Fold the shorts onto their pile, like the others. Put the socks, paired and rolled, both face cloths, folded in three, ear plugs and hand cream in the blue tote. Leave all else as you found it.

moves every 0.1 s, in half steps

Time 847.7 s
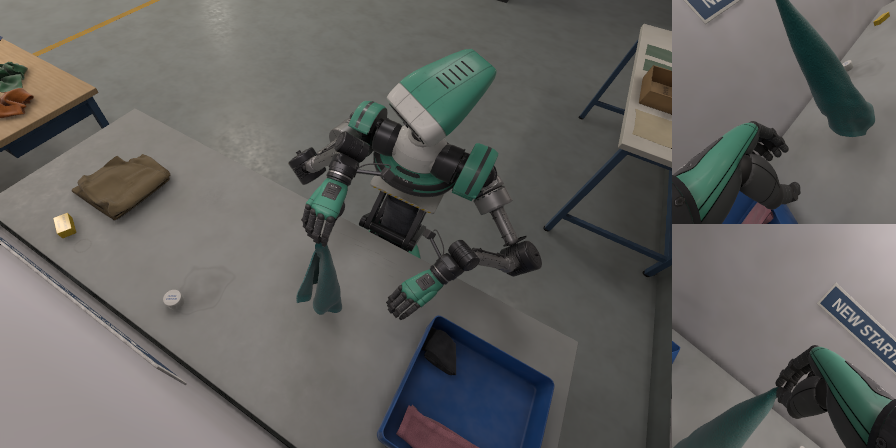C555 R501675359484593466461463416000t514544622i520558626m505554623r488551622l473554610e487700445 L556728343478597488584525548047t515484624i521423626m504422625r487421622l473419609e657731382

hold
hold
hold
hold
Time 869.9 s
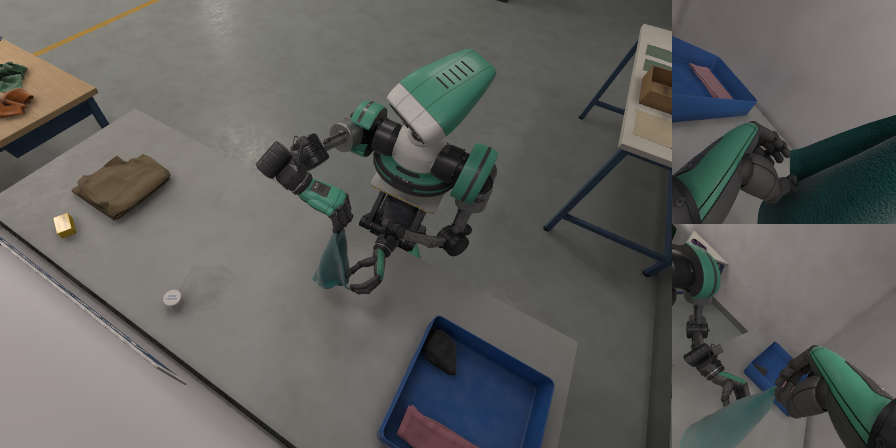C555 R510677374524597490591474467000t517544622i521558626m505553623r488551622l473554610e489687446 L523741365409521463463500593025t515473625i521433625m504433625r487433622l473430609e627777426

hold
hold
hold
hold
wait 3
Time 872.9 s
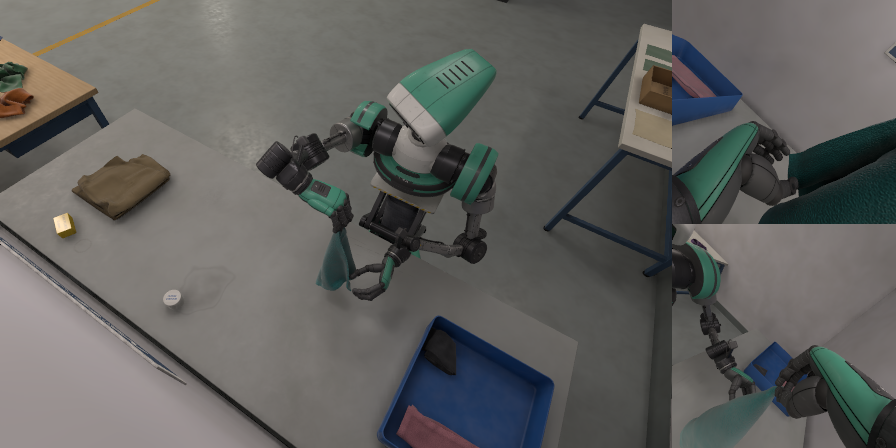C555 R510677374524597490591474467000t517544622i521558626m505553623r488551622l473554610e489687446 L526740362403521484484500599033t515477624i521429625m504429625r487429622l472427609e640772416

L490498501500512500500
L486498502500512500500i500501500l500501500
L483498504500510500500
L483498504500508500500t500499500m500501500r500501500
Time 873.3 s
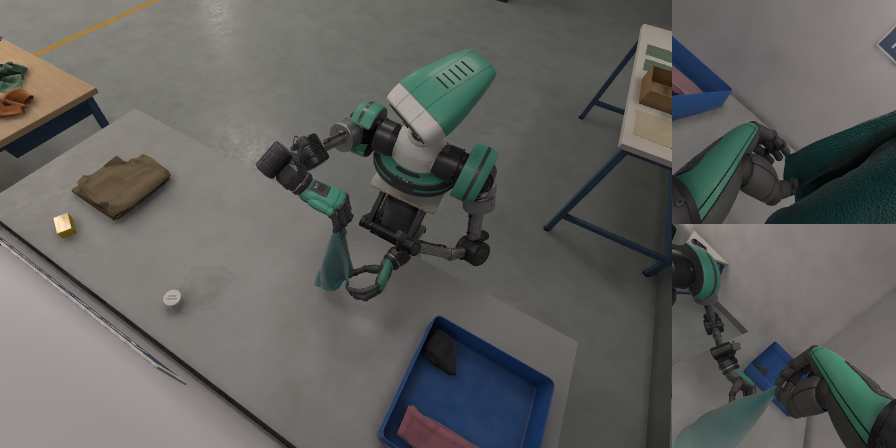C555 R510677374524597490591474467000t517544622i521558626m505553623r488551622l473554610e489687446 L523740363402521492492500600033t515477624i521430625m504429625r487429622l472427609e640770412

L485500504500508500500
L488500505500506500500
L494498502
hold
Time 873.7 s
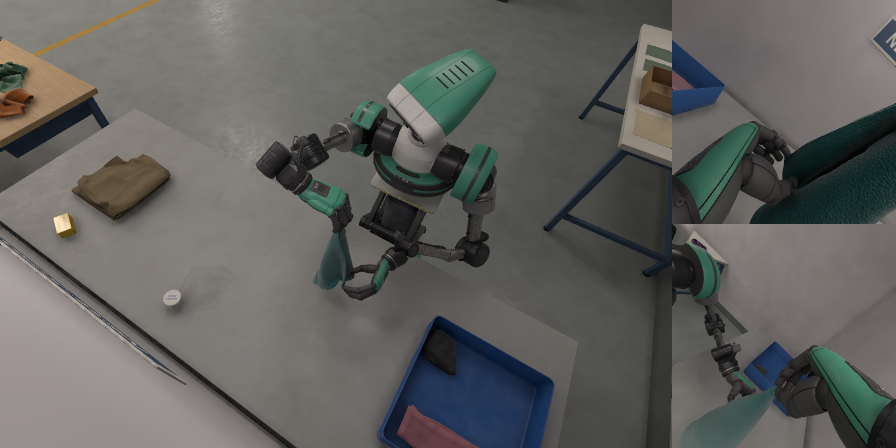C555 R510677374524597490591474467000t517544622i521558626m505553623r488551622l473554610e489687446 L520740364402521496496500600031t515476624i521430625m504430625r487430622l472427609e639770411

hold
hold
hold
hold
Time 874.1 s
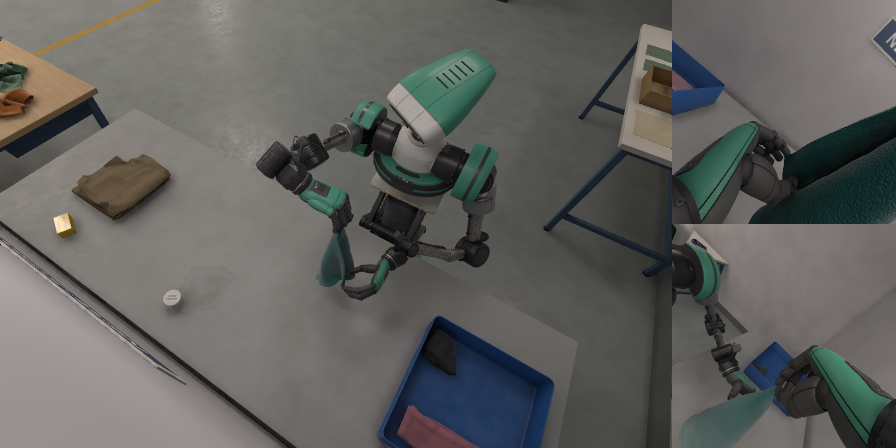C555 R510677374524597490591474467000t517544622i521558626m505553623r488551622l473554610e489687446 L520740364402521496496500600031t515476624i521430625m504430625r487430622l472427609e639770411

hold
hold
hold
hold
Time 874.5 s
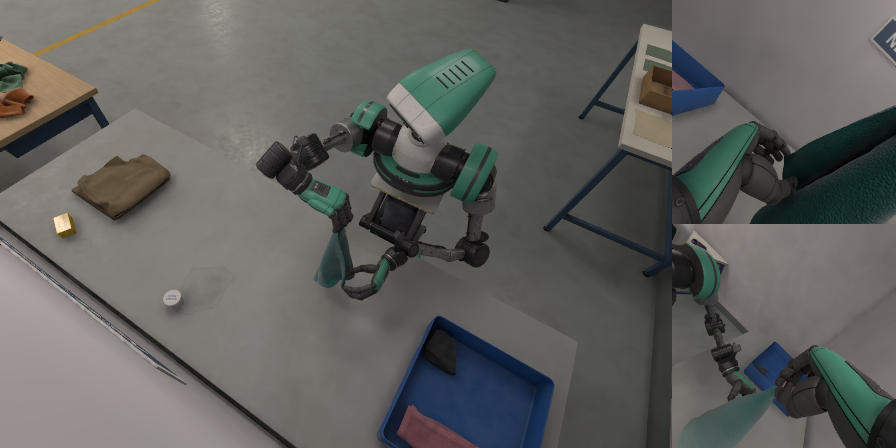C555 R510677374524597490591474467000t517544622i521558626m505553623r488551622l473554610e489687446 L520740364402521496496500600031t515476624i521430625m504430625r487430622l472427609e639770411

hold
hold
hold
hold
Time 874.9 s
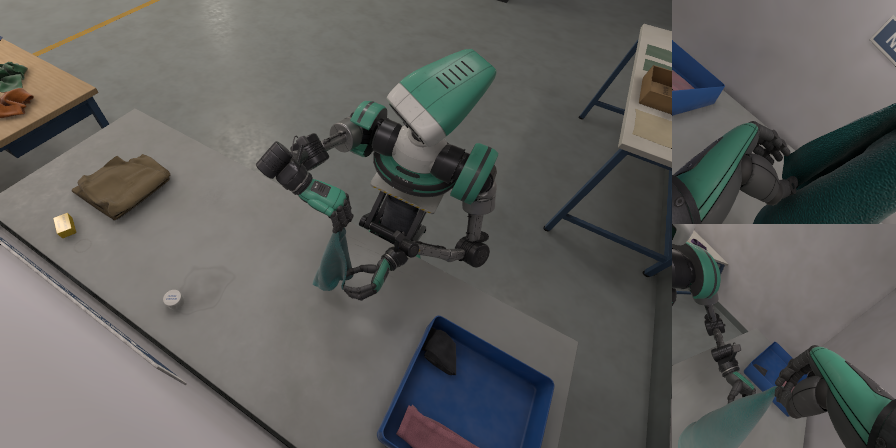C555 R510677374524597490591474467000t517544622i521558626m505553623r488551622l473554610e489687446 L520740364402521496496500600031t515476624i521430625m504430625r487430622l472427609e639770411

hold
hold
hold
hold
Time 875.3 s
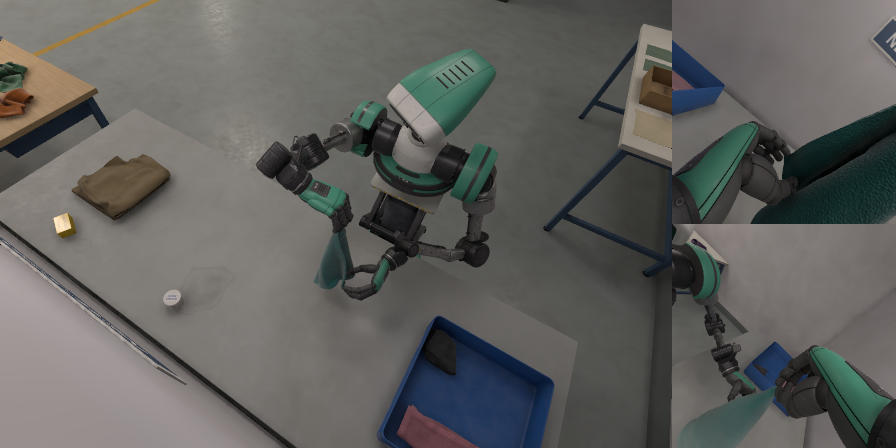C555 R510677374524597490591474467000t517544622i521558626m505553623r488551622l473554610e489687446 L520740364402521496496500600031t515476624i521430625m504430625r487430622l472427609e639770411

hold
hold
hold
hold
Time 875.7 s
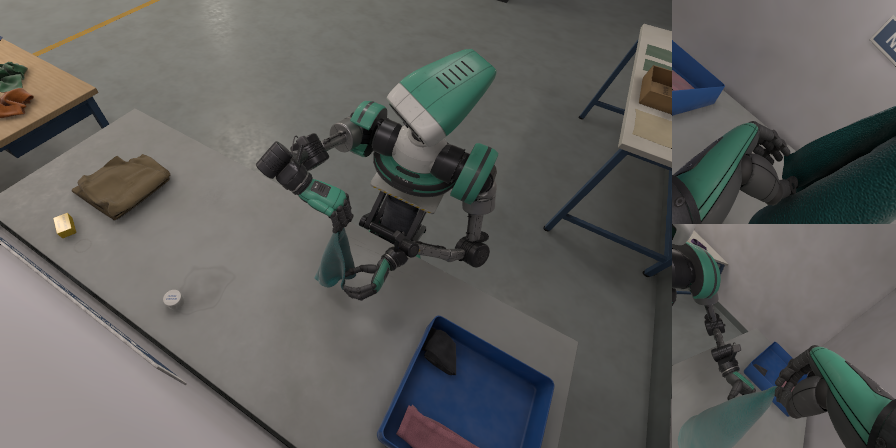C555 R510677374524597490591474467000t517544622i521558626m505553623r488551622l473554610e489687446 L520740364402521496496500600031t515476624i521430625m504430625r487430622l472427609e639770411

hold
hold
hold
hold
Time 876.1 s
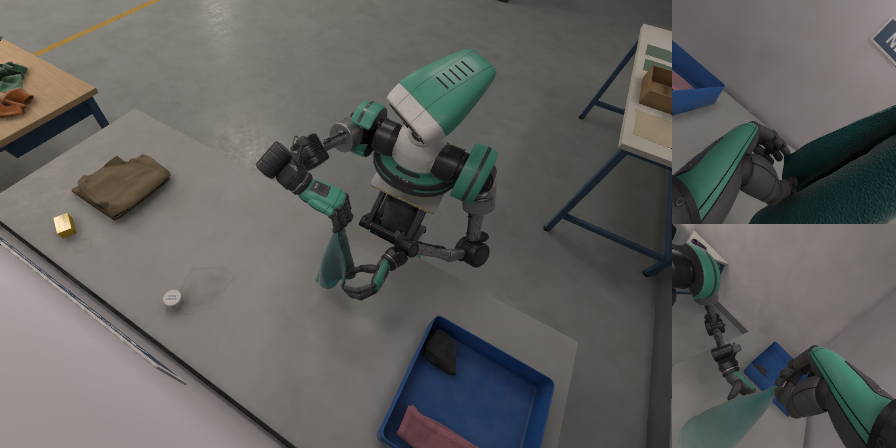C555 R510677374524597490591474467000t517544622i521558626m505553623r488551622l473554610e489687446 L520740364402521496496500600031t515476624i521430625m504430625r487430622l472427609e639770411

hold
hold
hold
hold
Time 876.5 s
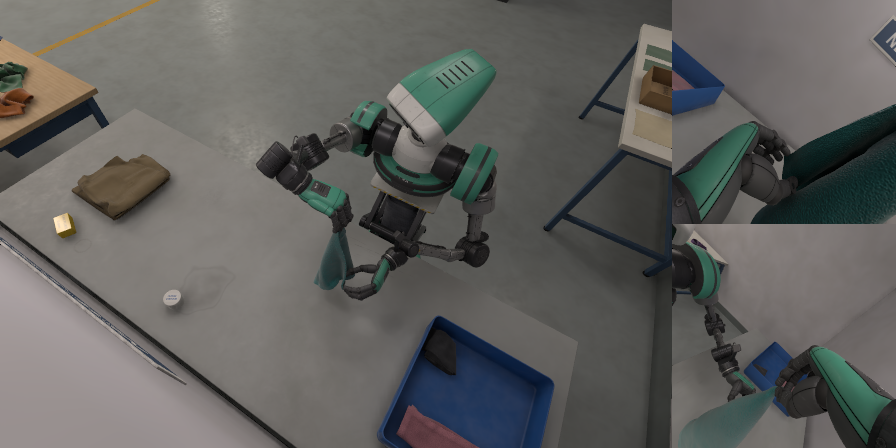C555 R510677374524597490591474467000t517544622i521558626m505553623r488551622l473554610e489687446 L520740364402521496496500600031t515476624i521430625m504430625r487430622l472427609e639770411

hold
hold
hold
L500498500t500498500i500502500m500502500r500502500l500502500
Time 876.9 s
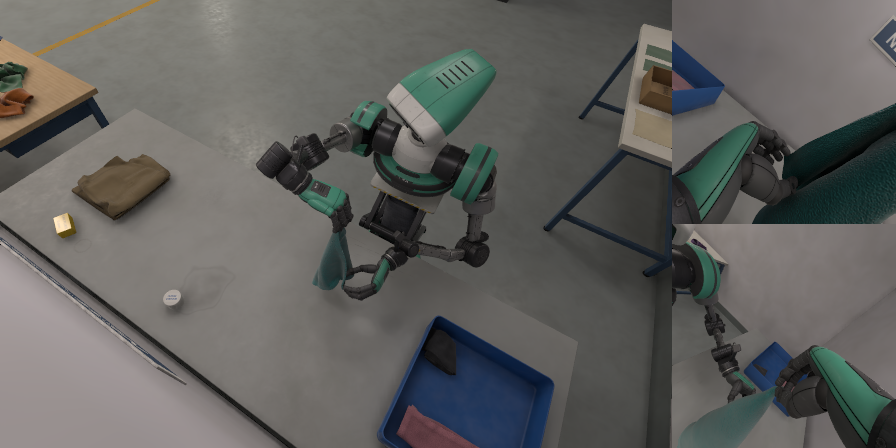C555 R510677374524597490591474467000t517544622i521558626m505553623r488551622l473554610e489687446 L520740364402521496496500600031t515476624i521430625m504430625r487430622l472427609e639770411

L498498501t500496500m500501500r500506500l500506500
L498498501t501489498i500505499m500503499
L498496501t502483496i499508498m500505499r500505500l500505500
L498496501t501484495i499509498m500505499r500503500l500503500
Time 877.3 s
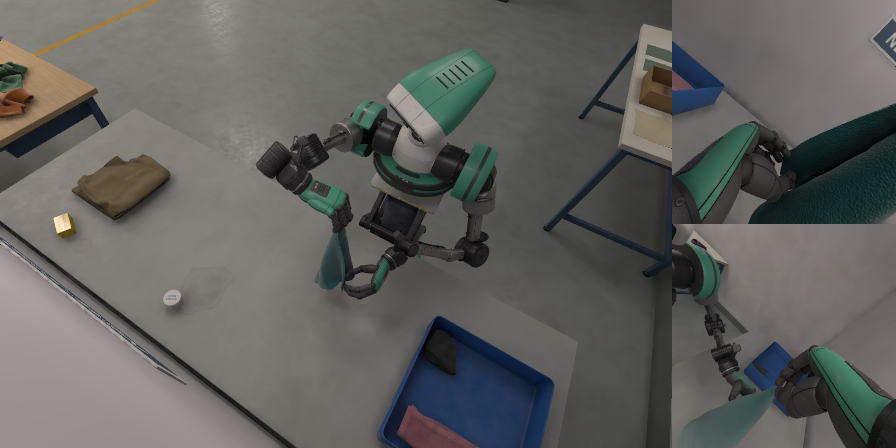C555 R510677374524597490591474467000t517544622i521558626m505553623r488551622l473554610e489687446 L520739364402521496496500600016t516466623i521436624m504434625r487436622l472433609e639770410

L498496501m500504499r500503500l500503500
L498496501t500495498i500504499m500503499r500503500l500503500
L497496500t500498500i500503500m500503500r500503500l500503500
Lm500502500
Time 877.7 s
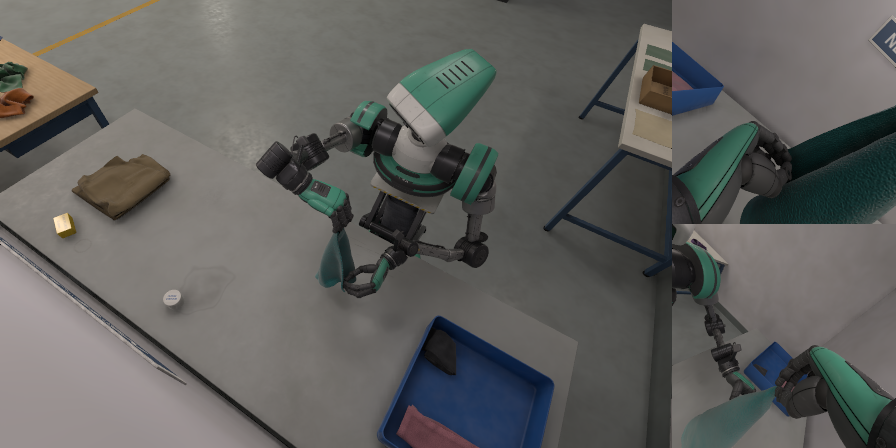C555 R510677374524597490591474467000t517544622i521558626m505553623r488551622l473554610e489687446 L520739364402521496496500600000t516455619i520442623m504439624r487440622l472437609e638770410

L498498501t499512505i501495502m500499502r500502500l500502500
Lt499508505i501499502m500502502r500505500l500505500
Lt499505503m500503501r500505500l500505500
Lt500498501i500503501m500505500r500506500l500505500
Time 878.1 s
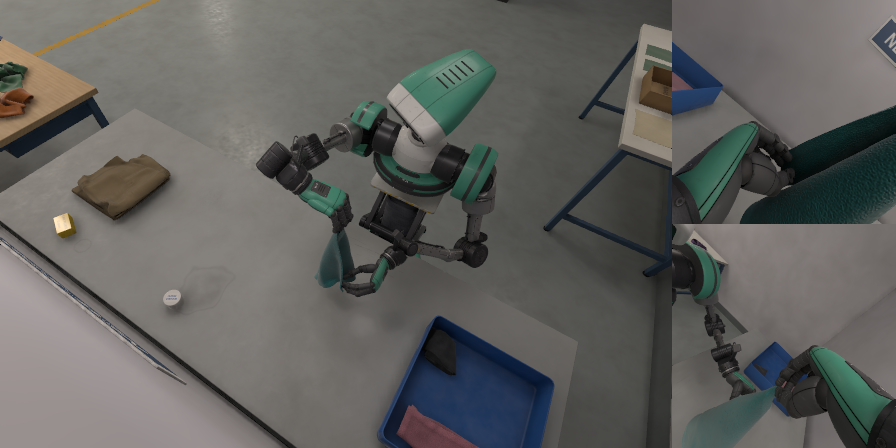C555 R510677374524597490591474467000t517544622i521558626m505553623r488551622l473554610e489687446 L519739364402521496496500600008t515464624i521441625m504440626r487444622l472442609e638770410

Lt500495500i500505500m500506500r500506500l500505500
Li500506500m500505500r500506500l500505500
Lt500495500i500507500m500506500r500505500l501506500
Lt500495500i500506500m500506500
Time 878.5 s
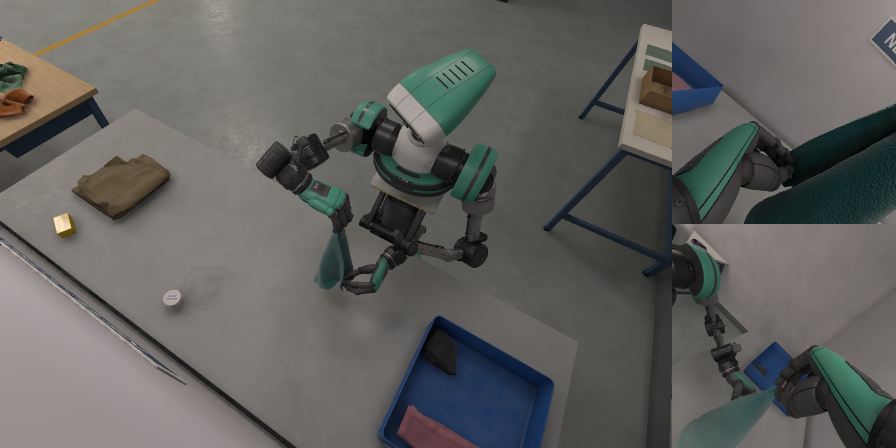C555 R510677374524597490591474467000t517544622i521558626m505553623r488551622l473554610e489687446 L519739364402521496496500600000t515459625i521447626m504447626r487451622l472448609e638770410

Lt500495500i500507498m500506500
Lt500494499m500505499l500501500
Lt501491497i499506498m500503498
Lt502483494i498509497m500504498
